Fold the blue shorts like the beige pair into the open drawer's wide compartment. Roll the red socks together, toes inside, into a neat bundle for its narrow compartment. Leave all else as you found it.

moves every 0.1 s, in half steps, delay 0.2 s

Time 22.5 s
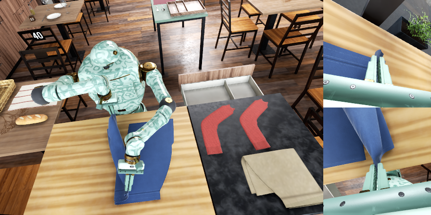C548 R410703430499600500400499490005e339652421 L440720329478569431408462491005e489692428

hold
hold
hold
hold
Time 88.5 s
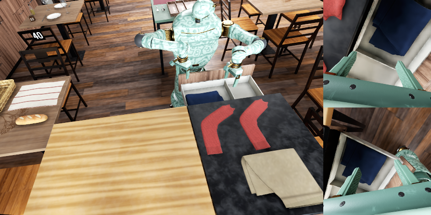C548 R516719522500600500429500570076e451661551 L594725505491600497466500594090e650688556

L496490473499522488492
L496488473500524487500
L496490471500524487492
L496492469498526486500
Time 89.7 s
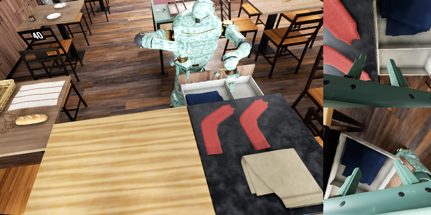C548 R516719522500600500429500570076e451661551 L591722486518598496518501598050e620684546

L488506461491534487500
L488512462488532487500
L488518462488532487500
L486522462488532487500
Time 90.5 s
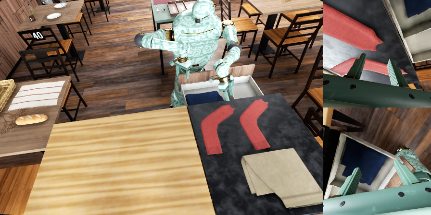C548 R516719522500600500429500570076e451661551 L586727468532590471565501576050e605688546

L488524476491522491500
L490522479492518494500
L495512488496512496500
hold
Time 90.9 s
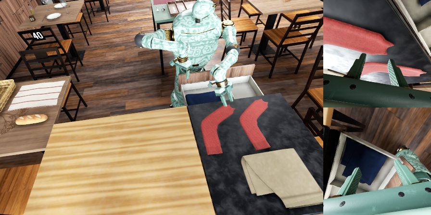C548 R516719522500600500429500570076e451661551 L583733462532586460578500562050e603692546

hold
hold
L500500500
L499504497
L498506495501500503500
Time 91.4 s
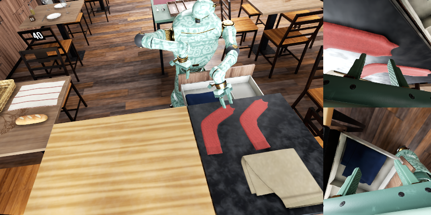C548 R516719522500600500429500570076e451661551 L582735461532584457582499558050e603693546

L499508493
L498506495
L500506496
L500508496
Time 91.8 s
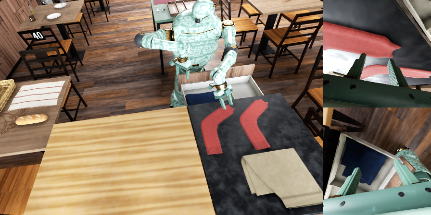C548 R516719522500600500429500570076e451661551 L582737459531585457582500558050e600693546

L499508497
L498508499
L500510500499500502500
L500510500
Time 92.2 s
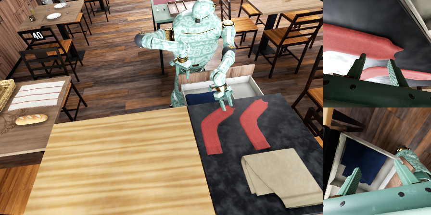C548 R516719522500600500429500570076e451661551 L582739458531585457582500558050e597693547

L500510500
L499510502
L499508502
L502508501
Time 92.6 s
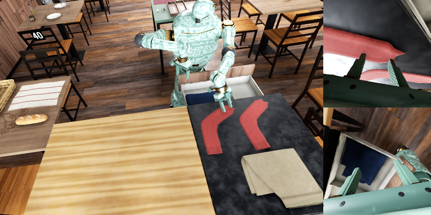C548 R516719522500600500429500570076e451661551 L582741458530585457582501558050e597694547

L499510502500500500497
L499510502
L502498501
hold
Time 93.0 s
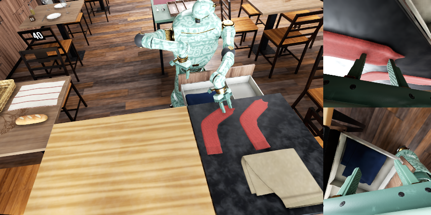C548 R516719522500600500429500570076e451661551 L582743458530585457582501558047e597695547

hold
hold
L499500502
hold
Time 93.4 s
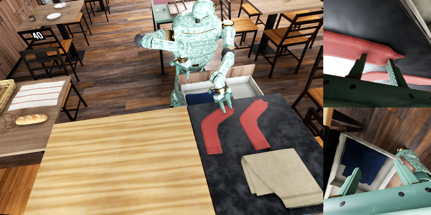C548 R516719521500600500429500570076e451661551 L582743458530585457582501558047e597695547

hold
L499502502
hold
L499504502
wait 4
L499504502500500500494
hold
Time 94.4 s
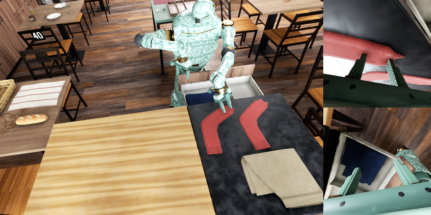C548 R516719522500600500429500570076e451661551 L582743458530585457582501558047e597695547

L501506503502500501494
L502506501
L502504501500500500494
hold
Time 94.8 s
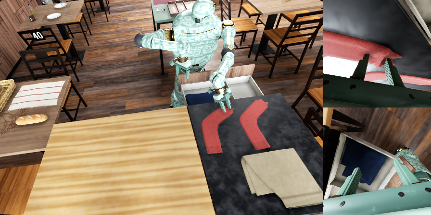C548 R516719522500600500429500570076e451661551 L582743458530585456582501558036e597695547

L502506501502500501494
hold
L502504501500500500494
hold
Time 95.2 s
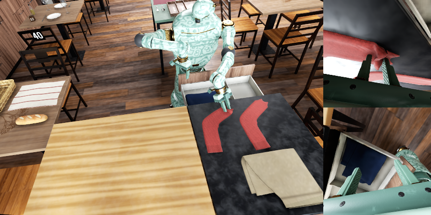C548 R516719522500600500429500570076e451661551 L582743458530585456582501558025e597695547

L502506501502500501494
hold
L501504503500500500495
hold
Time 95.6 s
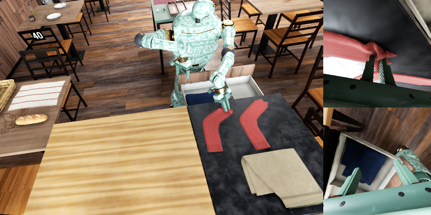C548 R516719522500600500429500570076e451661551 L582743458530585456582501558013e597695547

L502506501502498501497
L502506501503498499500
hold
L502504501500500500500
